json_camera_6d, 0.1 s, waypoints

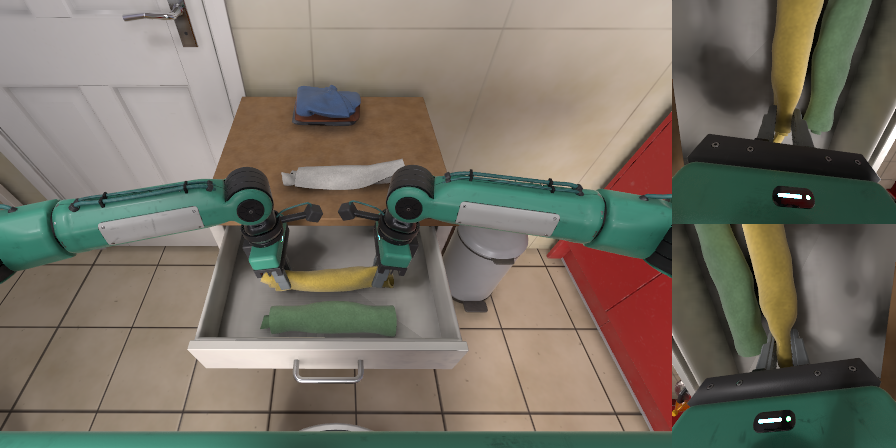R 82 104 654, -17 73 66, 0 -67 74, 19. L -100 106 652, 18 72 67, 0 68 -73, 22. Base. Head 0 50. Camera 1307, 0 -64 -77
{"right": {"position": [0.082, 0.104, 0.654], "rotation": [-0.985, -0.128, -0.113, 0.003, -0.674, 0.739], "gripper": 0.019}, "left": {"position": [-0.100, 0.106, 0.652], "rotation": [0.984, -0.128, -0.121, -0.002, 0.680, -0.733], "gripper": 0.022}, "base": [0.000, 0.000, 0.000], "head": [0.000, 0.873]}

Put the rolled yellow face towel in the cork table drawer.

{"right": {"position": [0.082, 0.106, 0.657], "rotation": [-0.985, -0.128, -0.113, 0.002, -0.673, 0.739], "gripper": 0.018}, "left": {"position": [-0.100, 0.108, 0.656], "rotation": [0.984, -0.129, -0.121, 0.000, 0.681, -0.732], "gripper": 0.021}, "base": [-0.001, 0.000, 0.000], "head": [0.000, 0.862]}
